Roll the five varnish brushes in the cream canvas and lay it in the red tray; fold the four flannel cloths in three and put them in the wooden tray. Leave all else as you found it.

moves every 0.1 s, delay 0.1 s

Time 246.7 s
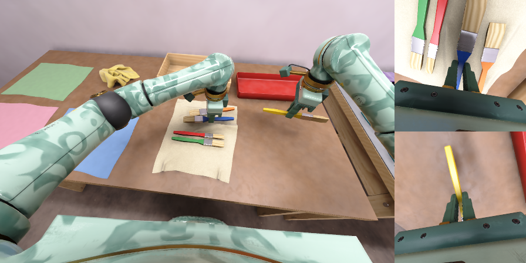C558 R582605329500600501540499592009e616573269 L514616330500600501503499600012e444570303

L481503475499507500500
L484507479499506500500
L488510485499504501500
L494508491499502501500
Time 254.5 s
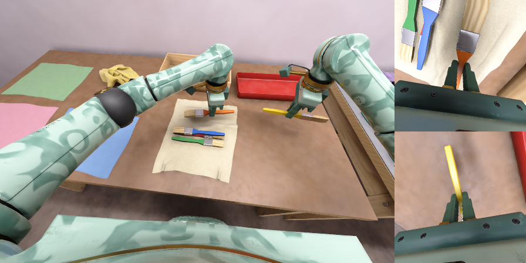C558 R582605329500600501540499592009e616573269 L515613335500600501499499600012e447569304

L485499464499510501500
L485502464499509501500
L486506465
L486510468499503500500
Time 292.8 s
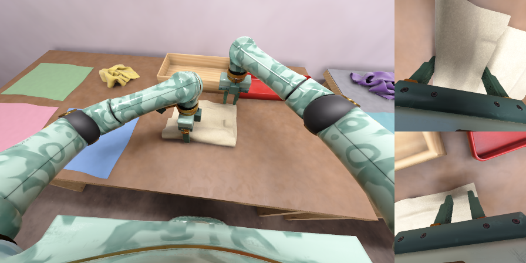C558 R535619358500600500598500482031e573567296 L494624323500600500515500599087e426580297

L500495499510500499500
L500493498512500498497
L500493498512500498500
L500494498512500498497
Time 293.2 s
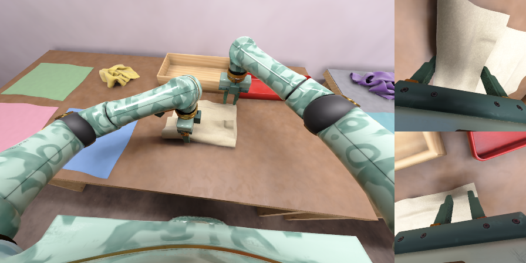C558 R535619358500600500598500482031e573567296 L494621323503599515515484598084e423581296

L500495497511500499497
L499496496510500499497
L499497497508500499497
L500499497504500499497
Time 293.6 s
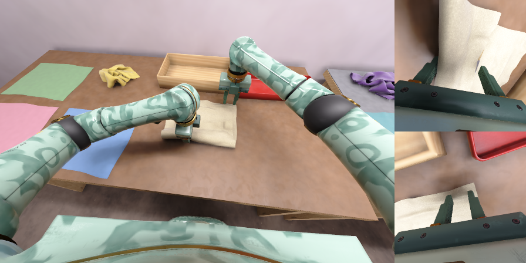C558 R535619358500600500598500482031e573567296 L494620322505595530514470594078e421583294

L500500498501500500497
L500500498500500501497
L499500499500500500497
L500500499500500500497
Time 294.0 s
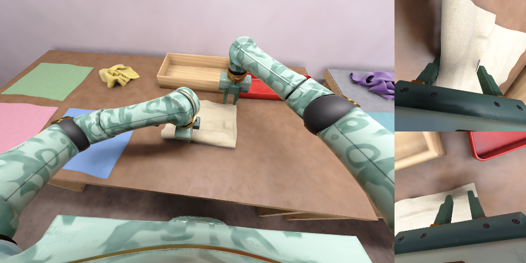C558 R535619358500600500598500482031e573567296 L494620321504595531514469594072e420583294

L500500500500500500497
L500499500500500500497
L500499500500500500497
hold
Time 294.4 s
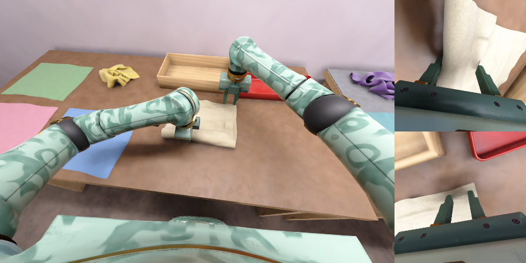C558 R535619358500600500598500482031e573567296 L494620321505595530514469594066e420583294

L500500499
L500499499500500500505
L500495498
L500489497500500500506
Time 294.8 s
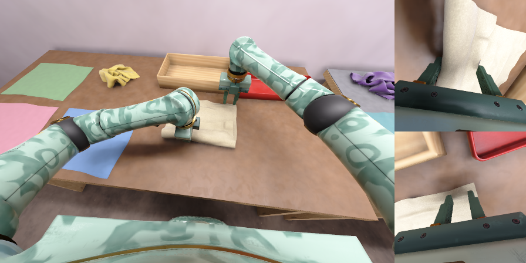C558 R535619358500600500598500482031e573567296 L494620321504595530514469594071e420583294

L500486496
L500485497
L498485498498504501500
L496486500495509503500
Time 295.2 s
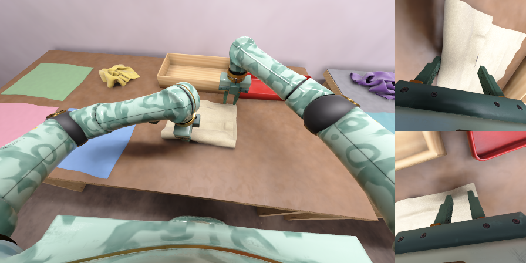C558 R535619358500600500598500482031e573567296 L493614320504595529516470594076e420578297

L495489501494513505500e499492504
L495493502493516505494
L496495502493518505500
L496496503494518504494
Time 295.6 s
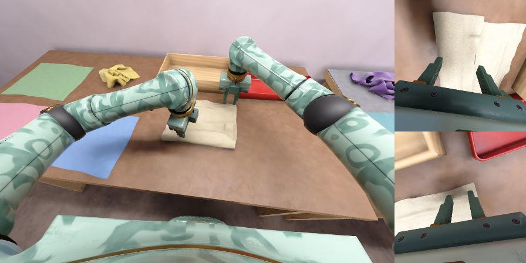C558 R535619358500600500598500482031e573567296 L491610321503598520538481590070e420575298

L496497503495517504500
L495498503495517504494
L496499504494518503500
L496500504494518503494
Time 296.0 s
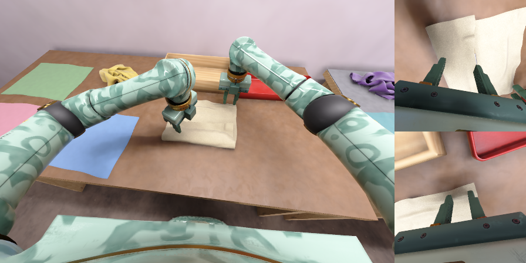C558 R535619358500600500598500482031e573567296 L490610322502599511561490578058e420574299

L496500504495518502500e503504499
R500499499 L496500504496518502493
R498494495 L496502504496519502500
R496489490501499500497 L496502504496519502494
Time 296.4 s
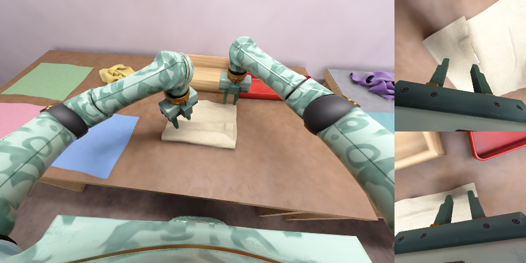C558 R534618357500600500598500482031e574567296 L488610324501600504580497560045e421575299

R494488482 L497502504496519501500
R493490475500499500500 L497502505497518500494
R491492472499498500500 L497503505499518500500
R490495471499498500500 L497504505500519500493e500502499
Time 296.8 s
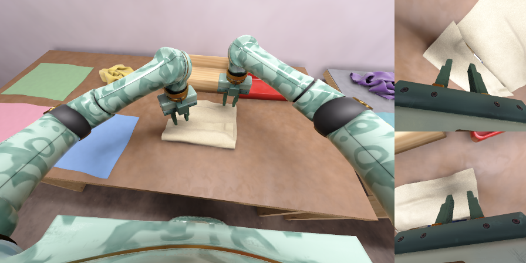C558 R531614348500600501599500484028e581567294 L487611327500600500593500536033e422577298

R490497470499498500500 L497504506500519500500
R490499469499498500497e509505495 L497504506500519500500
R489501470499498500500 L498506505500519500500
R490503471499498500500 L498507505500519500500
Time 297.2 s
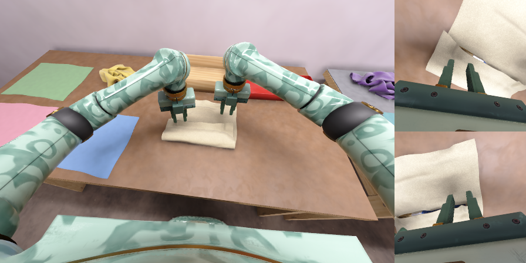C558 R528614337500600501599500486025e584568293 L486613329500600500599500512026e422578298

R492507475 L499509505500517500500e501504498
R494510481500499500500 L500511504500515500497
R496508489 L499509503501510500497
R498504495 L500504500501504500497
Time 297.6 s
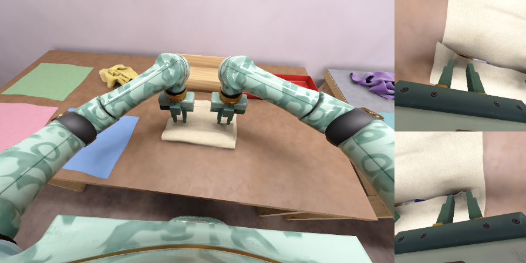C558 R525617328500600501599500488025e587572291 L486617331500600500599500487023e424581296

hold
hold
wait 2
R500506499 L500505500500500500503
R499512498 L501511500
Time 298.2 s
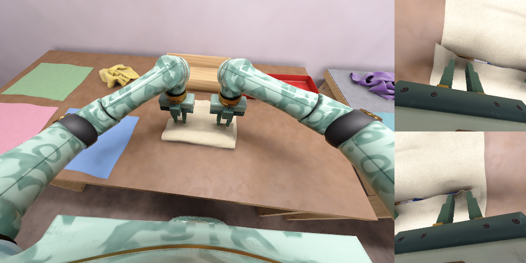C558 R525618328500600500599500488025e587572291 L486618331500600500599500487023e424581296

R499513498 L501513500
R500509499 L500509500
R500504499 L499505499
hold
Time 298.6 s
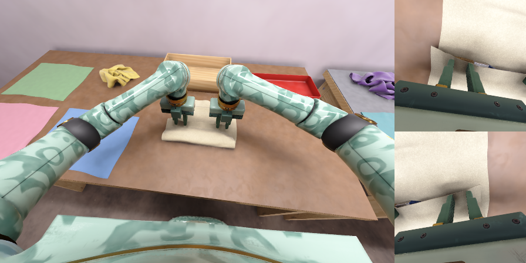C558 R524622328500600501599500488025e586575290 L486621332501600501599499487026e425584295

R500504499499499500496 L500505499499500501494
hold
hold
hold
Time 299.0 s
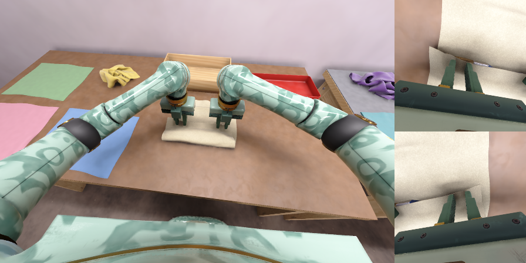C558 R524621328499600501599501489021e586575290 L486621332501600500599499487020e425584295

R501504499499500499495 L499504500500500501496
hold
R502504500
hold
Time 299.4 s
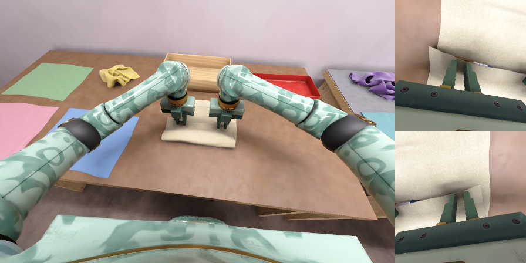C558 R524621328499600500599501489016e586575290 L486621332501600500599499487017e425584295

R502504499500500499495 L498504500500500501495
hold
hold
hold
R502504500499500498497 L497504500500500502496
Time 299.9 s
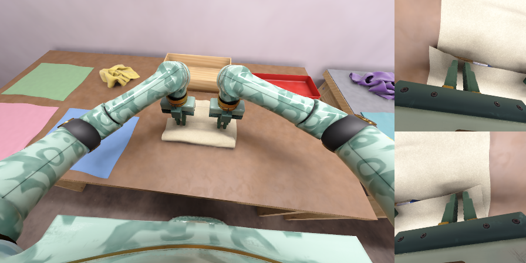C558 R524621328499600501599501489012e586575290 L487621332501600501599499487012e425584295

R502504500499500498505
R503504500500500499490
hold
R502504500500500499509
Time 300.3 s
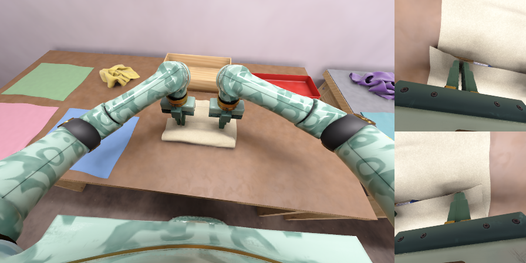C558 R524622328499600500599501489000e586575290 L486621332501600501599499486007e425584295

hold
L498505499499500501505
hold
L499504499499499500497
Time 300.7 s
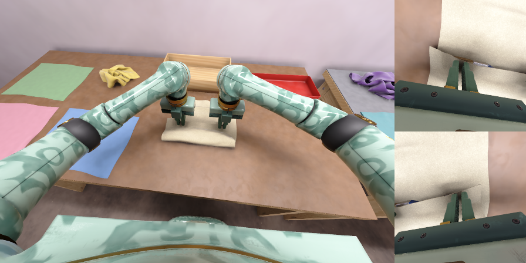C558 R524622328500600501599500489008e586575290 L486621332500600500599500486012e425584295

R501504499
L499505500500500501500
hold
hold
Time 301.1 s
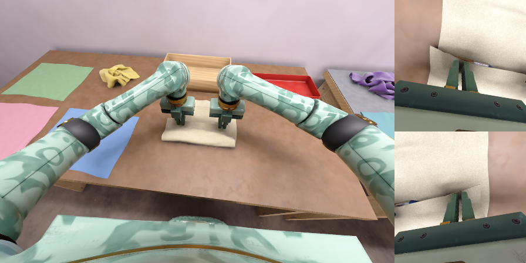C558 R524622328500600501599500489008e586575290 L486621332501600500599499487008e425584295

R500500501500500500500 L500500501500500500500
hold
L500501500
hold
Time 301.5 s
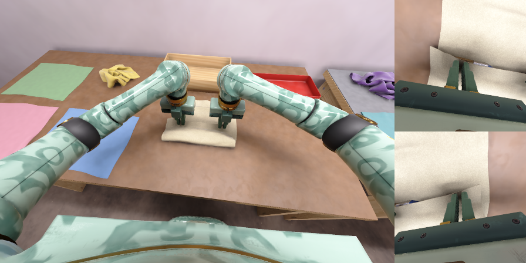C558 R524621328499600501599501489008e586574289 L486621332501600500599499487008e425584295

hold
R500497500499501500505 L500497501500500501505
R500493503499502499500 L500494504499500501500
R502494512 L500494515
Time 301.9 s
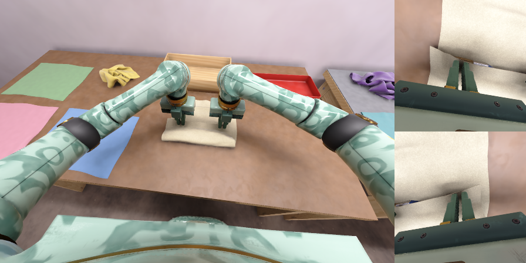C558 R524621328500600500599500488013e586573290 L486620332500600500599500487013e425583295

R503499519 L500498524500499500497
R503505517 L500505521
R501509510500500500497 L500510511500500500500
R500510502 L500511503
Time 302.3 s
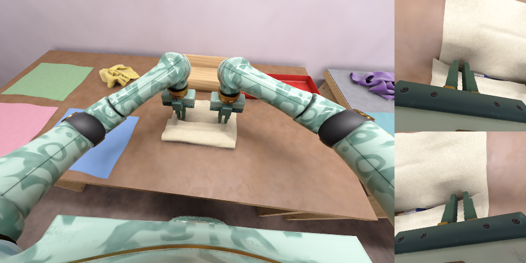C558 R525620334500600500599500487013e583573291 L486620339500600500599500487009e429582297

R500509498 L500509498
R499505494 L500505494
R499502490 L499502490
R499500488 L499500488
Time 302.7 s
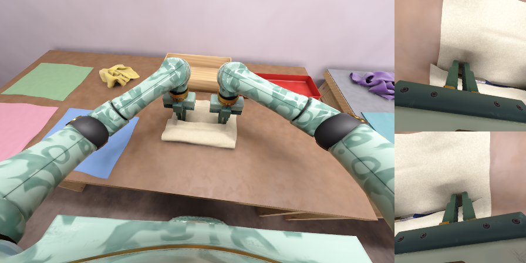C558 R525624334500600499599500487010e583575290 L486624339500600500599500487009e430584295

R499500488 L498500488
R498499488 L499500487
R498499487 L498500486e494505495
R499500486 L498500485
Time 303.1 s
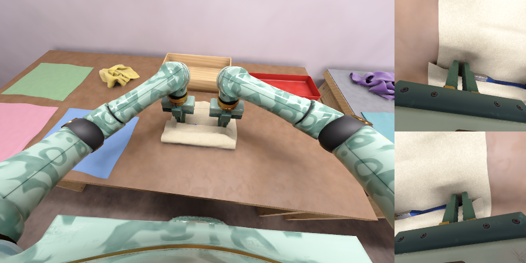C558 R525624328500600500599500487010e586575289 L486624334500600500599500487009e426585294

R499500485 L499500485
R498500487 L499500487
R498499489 L499499488
R499500491500500500500 L499499490500500500500
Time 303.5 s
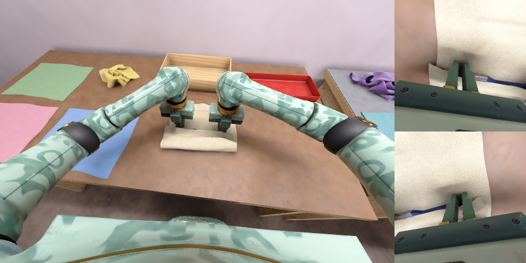C558 R524624323500600500599500487010e588576288 L485624328500600500599500487009e423586293

R499500493 L499500493
hold
L500500499
R500499499
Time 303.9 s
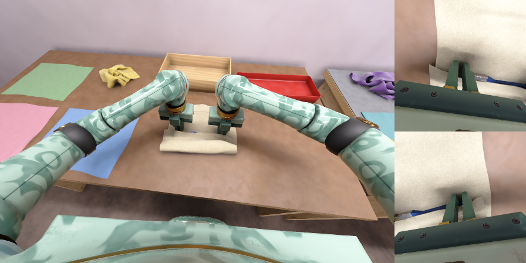C558 R524624321500600500599499487010e588576288 L485624326500600500599500487010e422586292

hold
hold
hold
R500493503500500500503 L500493502500500500503
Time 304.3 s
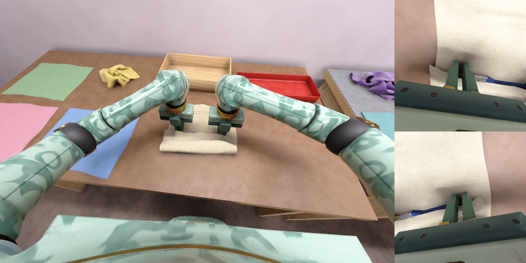C558 R524624321500600500599499487010e588576288 L485624326500600500599500487009e422586292

R500487505500501500500 L500486505500499500500
R501484502500505500500 L499482503500494500500
R502484499501510500500 L498483498500488500500
R502486495500514500500 L497485495501484500500
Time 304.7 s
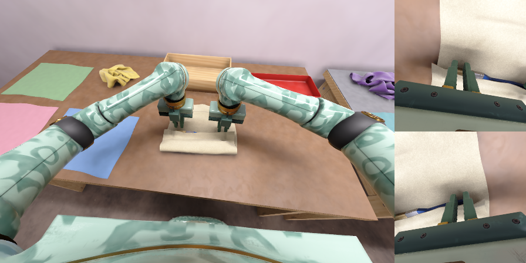C558 R524618322501600500598500480013e589571290 L484618327500600500600500496012e421581295

R502488494500517500503 L496488493500482500504
R503490493500518500500 L494491492500481500500
R504492492500518500500e508494499 L494492491500480500500
R504493491500518500500 L494493490500480500500
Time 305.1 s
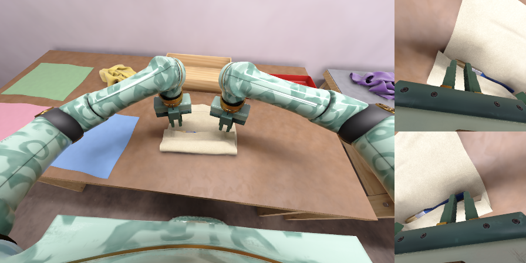C558 R525615319500600500591500459016e591567291 L482614324500600500598500519016e417577297

R504495490500517500503 L494494490500481500503e490494499
R505496491500517500500 L493496489500481500500
R505497490500518500500 L494497489500481500500
R504497490500518500500 L493498489500481500500
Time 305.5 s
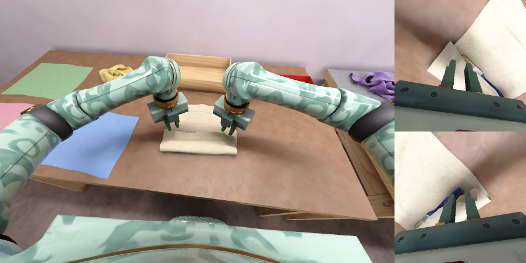C558 R527613315500600500576500435019e595564290 L479612319500600500587500549019e412573296

R504498490500518500504 L493498490500481500503
R504498490500518500500 L493499489500481500500
R505499490500518500500 L493499489500481500500
R505500489500517500500 L493500489500481500500
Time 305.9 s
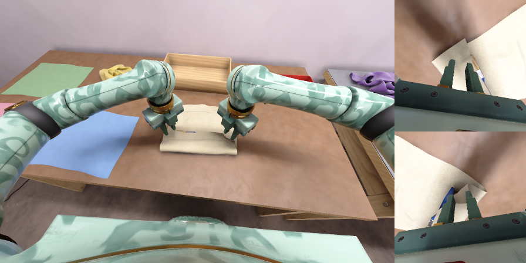C558 R529612312500600500559500419023e597562289 L477612316500600500572500569022e408571296

R504500489500517501503 L493500489500481500503
R504501490500518500500 L493501488500481500500e491499496
R504502490500518500500 L493501489500480500500
R504503490500518500500 L494503489500480500500
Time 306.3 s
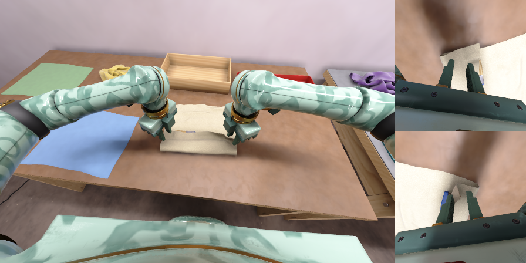C558 R531613307500600500533500406026e601560288 L473613310500600500547500588025e403569294

R504503490500518500500 L494503489500481500500
R504504490500517500500 L494505489500481500500
R503506490500517500503 L494506490500481500503
R503509490499516500500e504506495 L495508490499482500500
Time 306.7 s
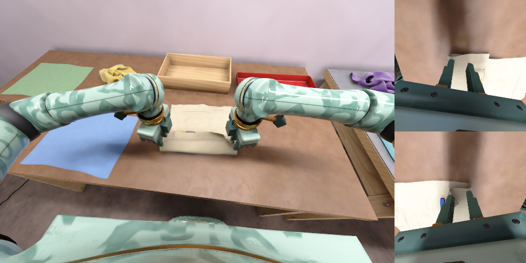C558 R533615303500600500508500400029e603559287 L471615306500600500521500598028e400568292

R502509492500514500500 L497509492500485500500
R501506495500509500500 L499506495500491500500
L499503497
hold
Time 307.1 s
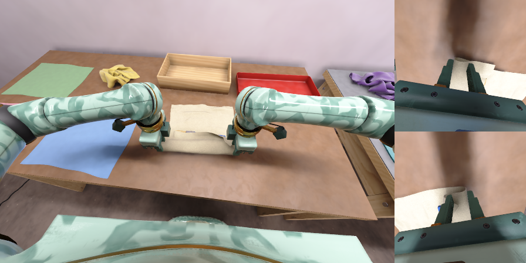C558 R533618301500600500494500400029e604561285 L470618304500600500506500600028e398569291

hold
L500499500
hold
hold
hold
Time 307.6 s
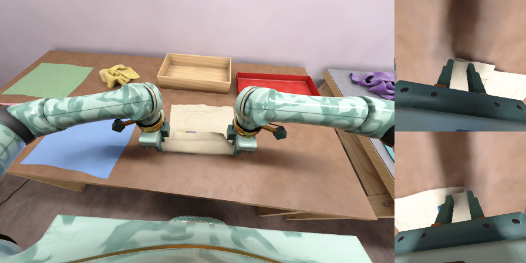C558 R533618301500600500494500400029e604561285 L470618304500600500506500600028e398569291

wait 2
R499505499 L501504499
R499509498 L503509498
R498512498 L503512497
R498511499 L503511498
R499510499 L502510498
